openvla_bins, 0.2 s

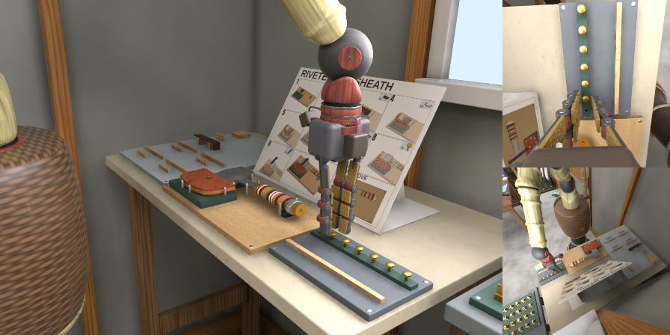R 140 93 768, -1 95 32, -83 17 -53, 20. Base. Camera 371, 0 -95 -32

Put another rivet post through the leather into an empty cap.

129 133 130 128 128 128 15 128 128 128
